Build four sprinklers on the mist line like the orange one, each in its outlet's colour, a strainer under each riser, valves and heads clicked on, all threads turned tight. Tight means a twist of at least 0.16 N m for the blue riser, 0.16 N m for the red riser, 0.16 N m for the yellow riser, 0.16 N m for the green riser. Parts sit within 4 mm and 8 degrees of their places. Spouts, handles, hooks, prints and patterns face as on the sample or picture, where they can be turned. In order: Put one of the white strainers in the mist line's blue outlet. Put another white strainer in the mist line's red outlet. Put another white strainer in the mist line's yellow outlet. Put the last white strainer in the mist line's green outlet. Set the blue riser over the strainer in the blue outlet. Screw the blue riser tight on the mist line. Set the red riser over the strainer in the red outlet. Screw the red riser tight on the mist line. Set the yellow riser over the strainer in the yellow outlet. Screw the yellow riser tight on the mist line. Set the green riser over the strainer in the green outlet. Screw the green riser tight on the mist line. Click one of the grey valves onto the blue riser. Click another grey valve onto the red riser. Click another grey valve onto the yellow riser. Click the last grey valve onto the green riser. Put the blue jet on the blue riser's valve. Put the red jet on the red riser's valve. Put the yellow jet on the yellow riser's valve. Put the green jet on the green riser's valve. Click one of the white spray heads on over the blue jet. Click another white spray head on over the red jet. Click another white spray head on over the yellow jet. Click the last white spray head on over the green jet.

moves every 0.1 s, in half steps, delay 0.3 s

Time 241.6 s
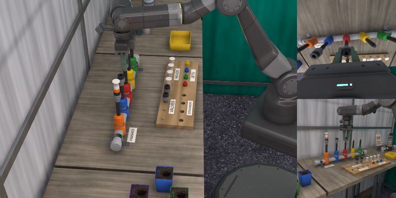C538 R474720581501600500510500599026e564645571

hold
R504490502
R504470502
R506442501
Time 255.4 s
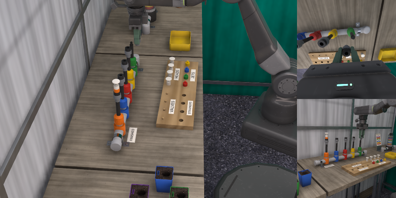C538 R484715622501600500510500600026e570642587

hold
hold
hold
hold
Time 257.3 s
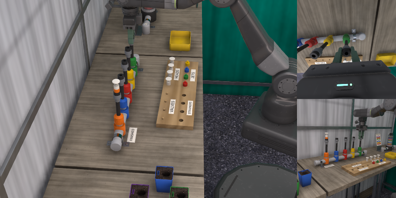C538 R478720628499600500510500600026e562648591

R500506500
R503500500
R503496500
hold
hold
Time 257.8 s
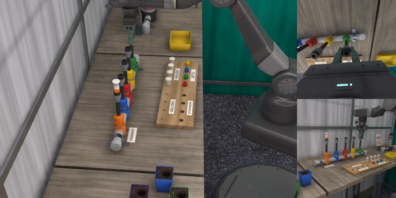C538 R478720628500600500510500600026e562648592

R503496500501500502514
hold
R503496500500500500500
hold
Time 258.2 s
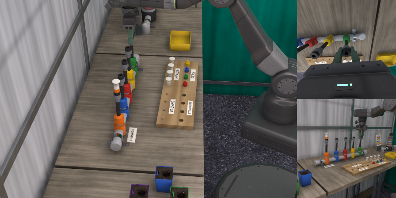C538 R478720628500600500510500600026e562648592

hold
hold
R502488499
R502470499
R504444499
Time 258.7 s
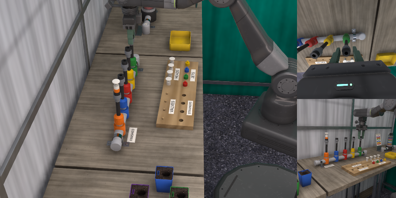C538 R478720628500600500510500600040e562647591

R508418501
R531424501
R564458501
R584498501
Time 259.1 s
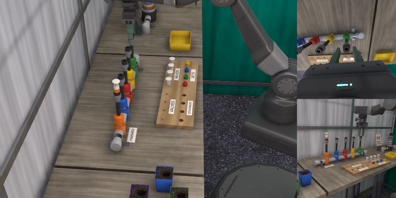C538 R478711628500600500510500600040e563647591

R587534501
R581560501
R578570500
R577570499
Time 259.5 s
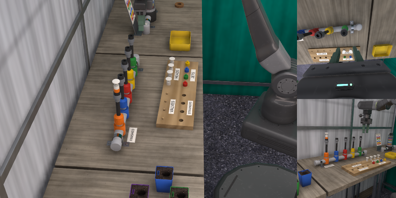C538 R492705628500600500510500600040e574639590

R576572500
R574572501
R574572501
R576572500
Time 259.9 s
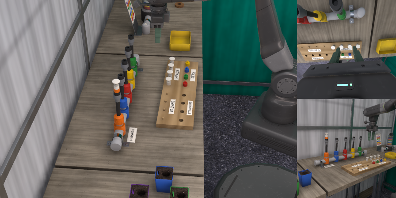C538 R508720628500600500510500600040e586633588

R574572498
R570568499
R564564501
R553550500
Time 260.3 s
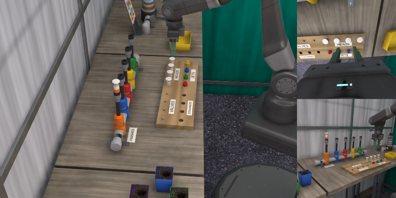C538 R524737628500600500510500600040e592630588

R537534499
R522518499
hold
R503500500
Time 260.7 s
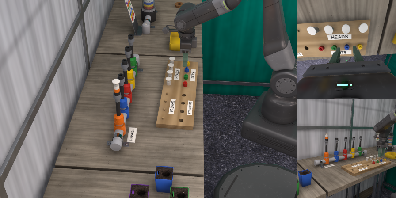C538 R536749628500600500510500600040e594629589

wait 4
R499500498
hold
hold
hold
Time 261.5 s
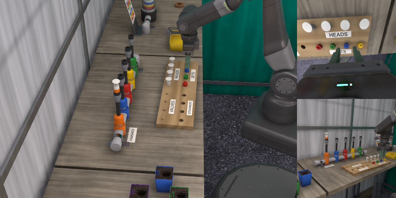C538 R538751628500600500510500600040e594629589

R500514500
R500530500
R502536499
R503530500
R503518500
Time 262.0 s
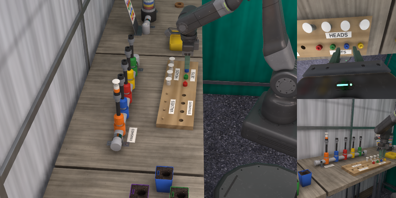C538 R538752628500600500510500600040e593630590

hold
hold
hold
R502500499500500500474
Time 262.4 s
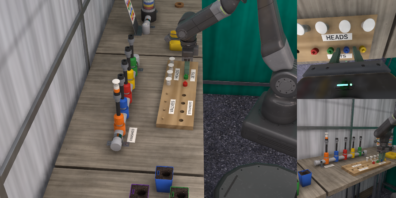C538 R538759628500600500510500600040e589632591

hold
hold
hold
hold
hold
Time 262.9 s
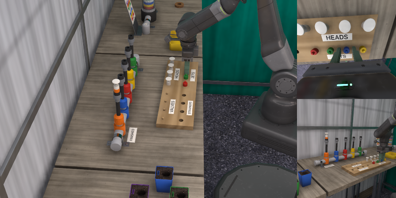C538 R538759628500600500510500600025e588632591

R502486499500500500493
R502464499500500500504
R488448484
R464442460
R444440437
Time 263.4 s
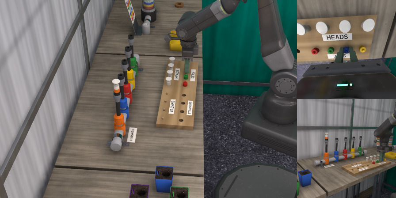C538 R538757628500600500510500600018e589632591

R438442429
R435444429
R434446427
R434446427
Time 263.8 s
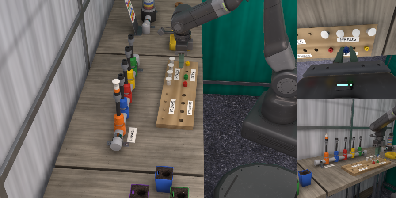C538 R529744619501600500510499600018e594629586

R435446429
R435446429
R435446429
R435446429
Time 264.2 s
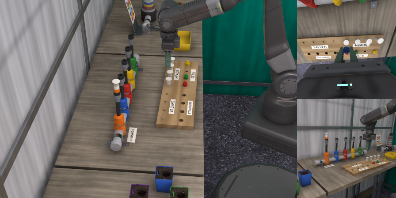C538 R514732603501600500510499600018e592629580

R435446429
R437448428
R435448426
R433452426
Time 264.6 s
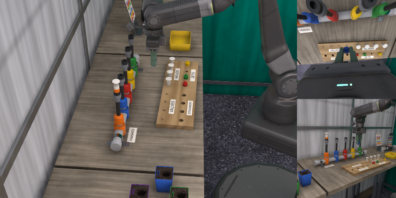C538 R500721588501600500510500600018e587631575

R431458424
R434472427
R442486434
R453496448
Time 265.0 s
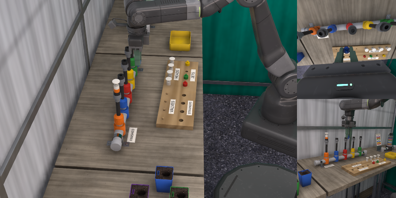C538 R485710572501600500510500600018e577636569

R469502466
R485504481
hold
hold
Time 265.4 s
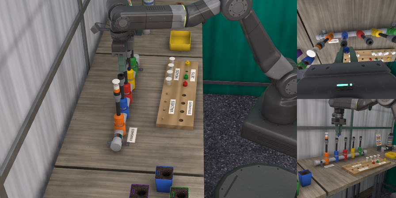C538 R472708558501600500510500600018e566645562

hold
R501498502
hold
hold
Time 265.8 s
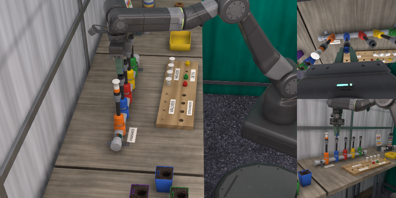C538 R471708557501600500510500600018e564646561

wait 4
R506496501
hold
R504498502
hold
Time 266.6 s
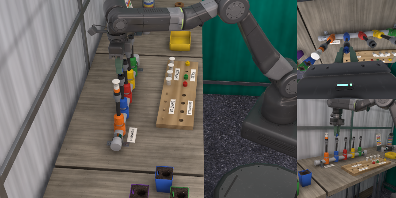C538 R471708557501600500510500600018e563646561

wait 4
R503500500
R504506502
R504510502
R503510500
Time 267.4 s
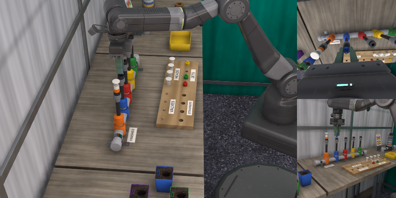C538 R471708557501600500510500600018e564646561

R503512500
R503514500
R503508500
hold
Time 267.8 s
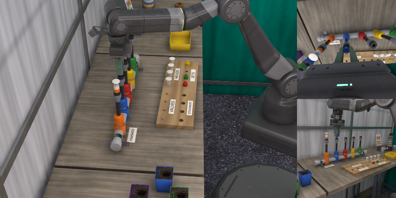C538 R471710557500600500510500600018e564646561

hold
R504498502500500500516
hold
hold
R503498500
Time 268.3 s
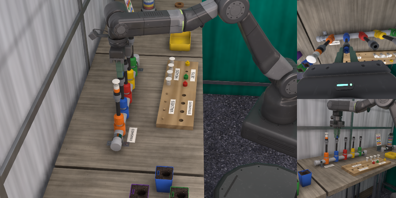C538 R471713557501600500510500600018e563646561

hold
hold
R503494500
R503478500
R504456502
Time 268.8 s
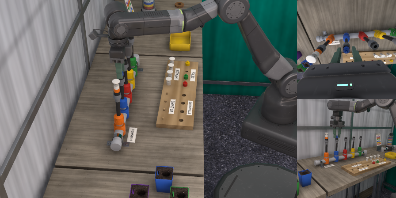C538 R471713557501600500510500600034e563646561

R513432507
R526424518
R551458537
R572506551
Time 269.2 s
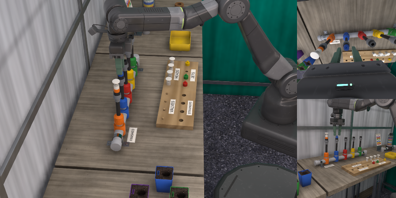C538 R472707557501600500510500600034e564646561

R578538556
R576552553
R572560551
R571562549
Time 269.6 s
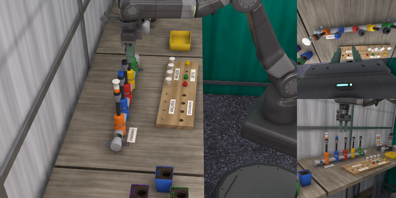C538 R483701566500600500510500600034e574639565

R569562550
R568564549
R568564549
R569564547
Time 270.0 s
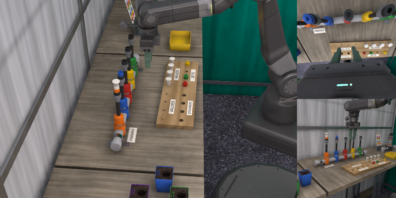C538 R498715576500600500510500600034e586632570

R569564550
R568564549
R568564549
R567562547
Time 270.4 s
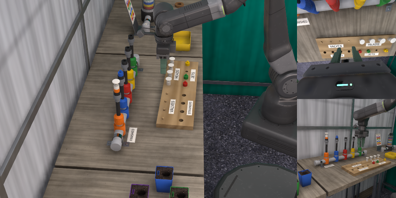C538 R513729587500600500510500600034e593629574

R563558545
R555552538
R542540528
R527524519
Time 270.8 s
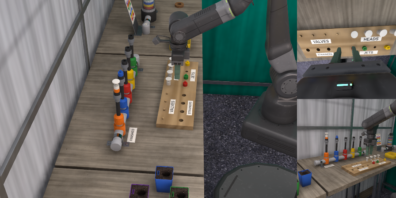C538 R527743597500600500510500600034e597628577

R512510509
R504502502
hold
hold
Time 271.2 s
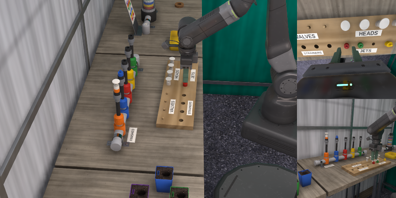C538 R535751603500600500510500600034e597628579

hold
hold
R500500500
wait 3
R500514500
